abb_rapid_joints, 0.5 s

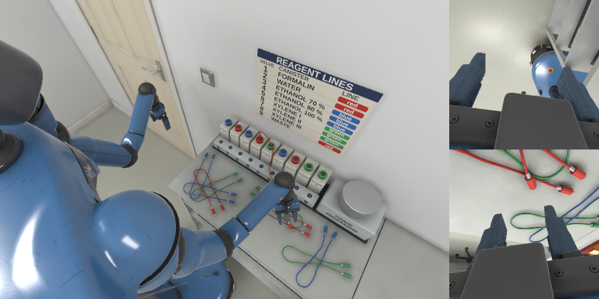R joints 10 13 87 -21 -106 -57, 474 -360 96, -16 -32 -93, 69 -71 12, 51. L joints 27 20 91 0 -111 -27, 500 428 162, 0 0 -100, 0 -100 0, 94. Torso joints 786. Base. Camera 109 -391 1065, 41 39 -82, 62 -78 -6
T_ROB_R: MoveAbsJ [9.8,12.8,87.4,-20.6,-105.6,-57.4], vmax, fine, tool0;
T_ROB_R: g_MoveTo 50.6;
T_ROB_L: MoveAbsJ [26.8,20.4,91.1,0.0,-111.5,-26.8], vmax, fine, tool0;
T_ROB_L: g_MoveTo 94.0;
Set_torso [786.2];
Set_base [0.0,0.0,0.0];

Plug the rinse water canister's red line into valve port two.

T_ROB_R: MoveAbsJ [10.4,21.6,65.7,-24.7,-100.8,-62.2], vmax, fine, tool0;
T_ROB_R: g_MoveTo 53.6;
T_ROB_L: MoveAbsJ [26.9,20.4,91.2,0.0,-111.5,-26.8], vmax, fine, tool0;
Set_base [0.0,-0.2,0.0];
